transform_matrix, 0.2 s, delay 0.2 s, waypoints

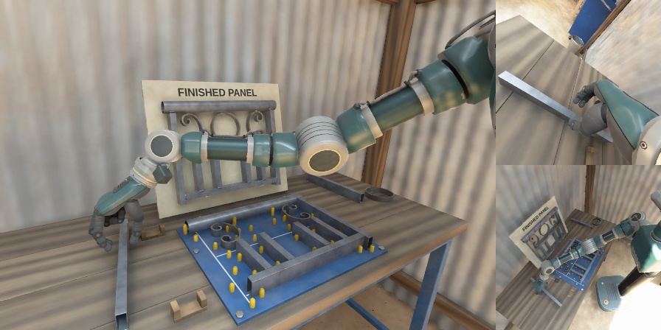R 699 67 69, 1 0 -100, 69 72 0, 32, tips 14 24 125, 23 71 126, 6 71 126, -10 40 66, -21 39 60. Base. Camera 265 415 400, 37 -88 -30, -92 -40 3
matrix: -0.723 0.691 0.006 0.699 0.691 0.723 -0.003 0.067 -0.007 0.002 -1.000 0.069; gripper: 0.032; thumb: 0.014 0.024 0.125; index: 0.023 0.071 0.126; middle: 0.006 0.071 0.126; ring: -0.010 0.040 0.066; little: -0.021 0.039 0.060
base: 0.000 0.000 0.000

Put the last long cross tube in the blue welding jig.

matrix: -0.728 0.686 0.005 0.696 0.686 0.728 -0.003 0.068 -0.005 0.001 -1.000 0.037; thumb: 0.015 0.024 0.125; index: 0.023 0.069 0.126; middle: 0.006 0.070 0.126
base: 0.000 -0.001 0.000
